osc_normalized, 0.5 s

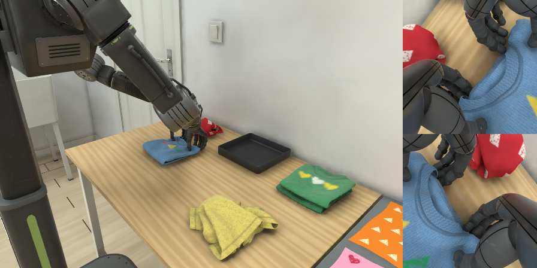R 484 -31 779, -22 2 -98, 93 31 -20, 29, tips 13 24 103, 18 63 105, 3 67 105, -11 67 102, -23 68 92. L 490 69 778, -22 0 -98, -90 39 21, 32, tips 13 -21 103, 18 -64 105, 3 -67 105, -11 -67 102, -23 -69 92. Base. Camera -165 -818 1311, 60 68 -42, 75 -67 -1

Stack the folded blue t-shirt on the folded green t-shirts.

[-0.034, -0.012, -0.007, -0.024, 0.040, 0.001, 0.66, -0.012, -0.079, 0.029, 0.002, 0.010, 0.005, 0.005, -0.034, 0.000, 0.000, -0.036, 0.000, -0.001, -0.040, -0.001, -0.032, 0.010, -0.005, 0.016, 0.046, 0.007, 0.82, -0.006, 0.025, 0.020, 0.001, 0.019, 0.000, 0.000, 0.050, 0.002, 0.000, 0.069, 0.000, 0.001, 0.076, 0.001, 0.000, 0.000, 0.000]
